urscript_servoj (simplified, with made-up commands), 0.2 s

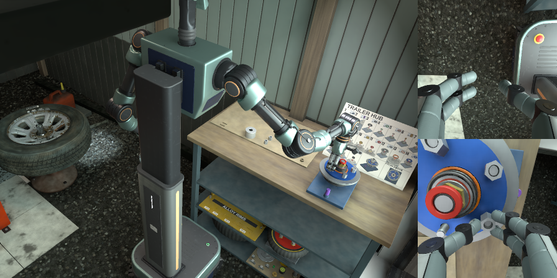R joints 11 50 74 48 -95 158, 420 -576 985, -9 -1 -100, -98 -17 9, 11, tips 0 -16 144, 12 13 147, -12 11 147. L joints -32 8 72 0 -41 89, 104 330 659, -2 12 -99, -8 -99 -12, 30, tips 0 24 145, 12 -23 147, -12 -23 147. Torso joints 886. Base. Camera -887 -794 2028, 64 45 -62, 61 -79 6
right: servoj([0.1845, 0.8754, 1.2908, 0.8291, -1.6607, 2.7583])
right: rq_move(232)
right: set_thumb([0.000, -0.016, 0.144])
right: set_index([0.012, 0.013, 0.147])
right: set_middle([-0.012, 0.011, 0.147])
left: servoj([-0.5604, 0.1457, 1.2599, 0.0044, -0.7201, 1.5611])
left: rq_move(195)
left: set_thumb([0.000, 0.024, 0.145])
left: set_index([0.012, -0.023, 0.147])
left: set_middle([-0.012, -0.023, 0.147])
set_torso([0.886])
set_base([0.000, 0.000, 0.0000])

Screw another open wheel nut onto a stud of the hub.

right: servoj([0.1704, 0.8843, 1.3316, 0.8168, -1.6650, 2.4548])
right: rq_move(223)
right: set_thumb([0.000, -0.019, 0.144])
right: set_index([0.012, 0.015, 0.147])
right: set_middle([-0.012, 0.014, 0.147])
left: set_thumb([0.000, 0.024, 0.146])
